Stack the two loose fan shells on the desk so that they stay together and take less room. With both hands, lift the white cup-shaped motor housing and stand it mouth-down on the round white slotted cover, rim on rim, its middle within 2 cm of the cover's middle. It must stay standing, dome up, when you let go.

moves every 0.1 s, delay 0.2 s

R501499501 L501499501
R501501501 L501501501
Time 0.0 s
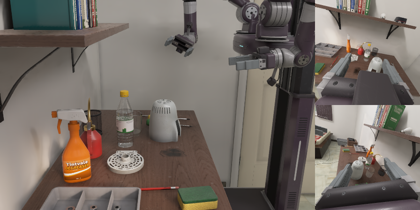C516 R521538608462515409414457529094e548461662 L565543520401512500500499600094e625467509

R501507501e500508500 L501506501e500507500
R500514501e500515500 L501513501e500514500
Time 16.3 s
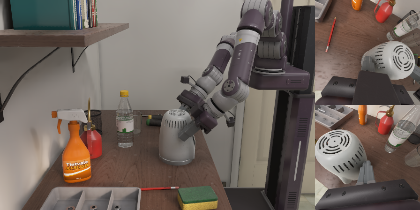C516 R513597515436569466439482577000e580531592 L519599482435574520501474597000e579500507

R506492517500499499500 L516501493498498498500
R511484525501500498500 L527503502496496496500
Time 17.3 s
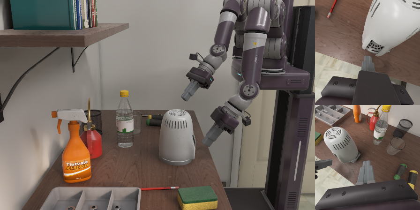C516 R528577546441573465437485576000e585483607 L543614500447585495479493597000e582495516

R506491517 L499512513497497497500
R503495510 L499506507
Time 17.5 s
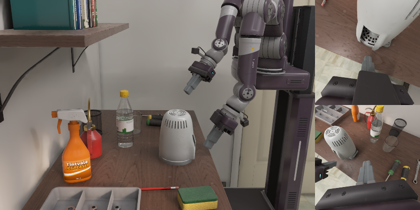C516 R529574551442574466437485576000e586478611 L544617504450586491476496597000e579498519

R502498505501500500500
hold
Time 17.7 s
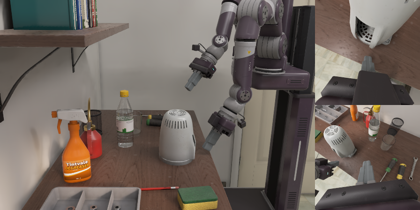C516 R530573554442575467437485576000e587477612 L543619506452587489474498597000e578499521

hold
hold
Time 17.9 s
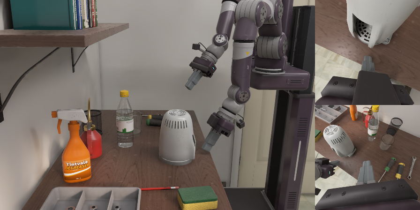C516 R530573554442575467437485576000e587477612 L543620506452587489474498597000e578499521

R500499501
L500498500
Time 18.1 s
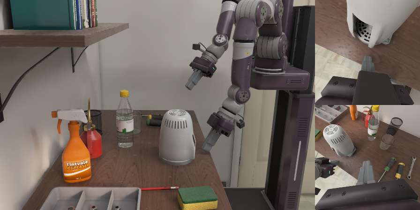C516 R530573554442575467437485576000e587477612 L543619506452587489474498597000e578499521

hold
hold
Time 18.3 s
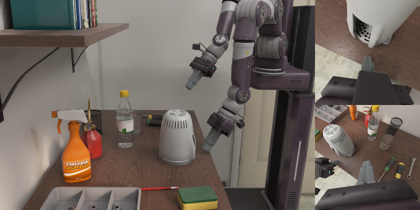C516 R530573554442575467437485576000e587477612 L543619506452587489474498597000e578499521

L500499501
hold
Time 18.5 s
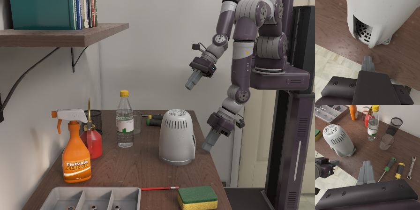C516 R530573554442575467437485576000e587477612 L543619506452587489474498597000e578499521

hold
R501499501500500500540 L499500501499499499540
R501499501500500500540 L497502501498499499540
R501499501500500500540 L494503500499499499540
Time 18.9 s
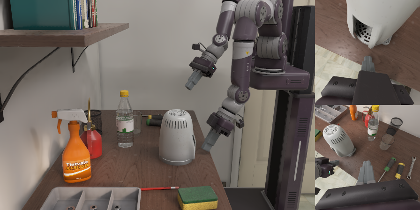C516 R530573554442575467437485576000e587477612 L543620506452587488473499596005e577499522

R501499501500500500540 L491503498500499499511
R501499501500500500540 L488503497500500499500
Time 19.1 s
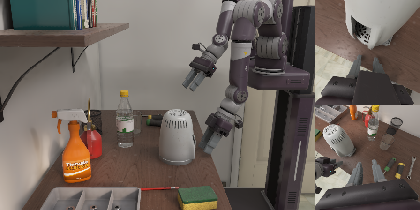C516 R530573554443575467437485576040e587477612 L541620506453587487473500596045e576500522

R501499501500500500526 L488503497500500498500
L488501497500500499500
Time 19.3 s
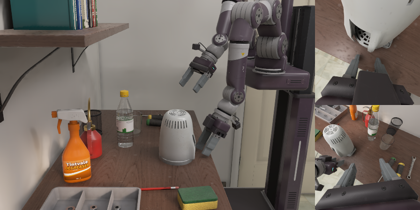C516 R530573554443575467437485576092e587477612 L538622505454588487473500596047e574501523

L489499498
L489498497
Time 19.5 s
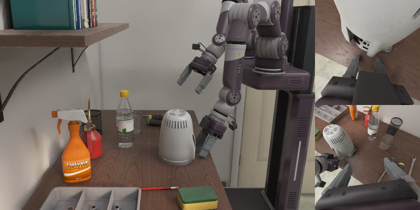C516 R530573554443575467437485576094e587477612 L535622504455588487473500596047e572502523

L489499497
L485499495
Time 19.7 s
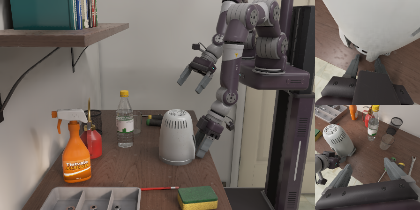C516 R530573554443575467437485576094e587477612 L533622504455588487473500596047e571502523

L480498493
L474498491
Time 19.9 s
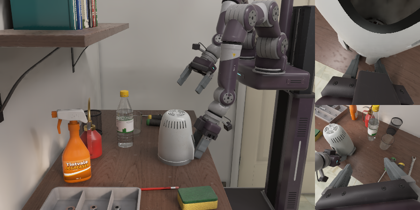C516 R530572554443575467437485576094e587477612 L530622502455588487473500596047e569503523

L469499490
L467498489
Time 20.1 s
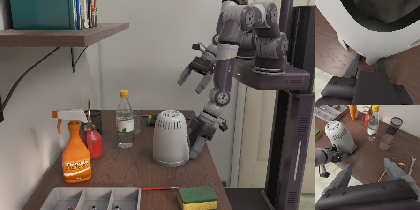C516 R530572554443575467437485576094e587477612 L524622500455588487473500596047e567504523

L467498489
L501500500500500500500
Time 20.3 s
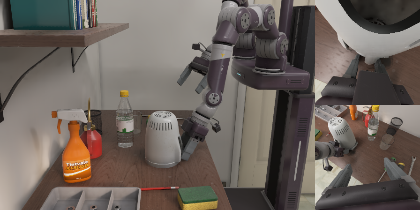C516 R530572554443575467437485576094e587477612 L519622499455589487473500596047e564505523

hold
L501499501
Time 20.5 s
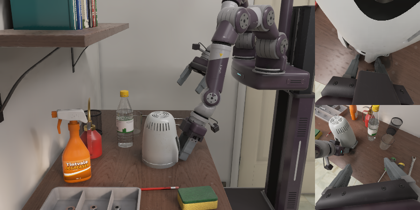C516 R530573554443575467437485576094e587477612 L519622498456589487473500596047e564505523

hold
hold
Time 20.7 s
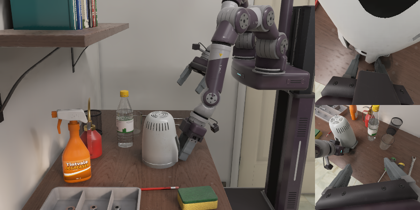C516 R530573554443575467437485576094e587477612 L519622498456589487473500596047e564505523

hold
hold
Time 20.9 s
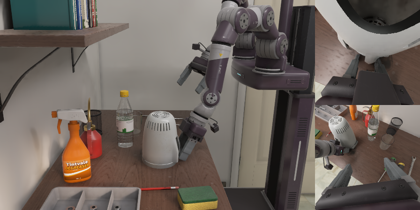C516 R530572554443575467437485576094e587477612 L519622498456589487473500596047e564505523

hold
hold
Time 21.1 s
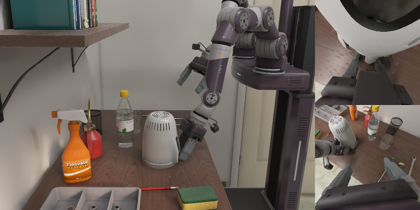C516 R530572554443575467437485576094e587477612 L519622498455589487473500596047e564505523

hold
hold
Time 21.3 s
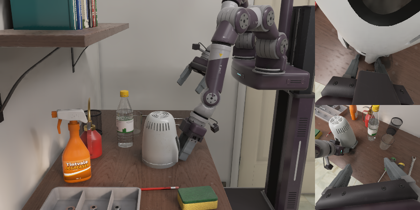C516 R530573554443575467437485576094e587477612 L519622498455589487473500596047e564505523

L500497501
L500496501
L499496500
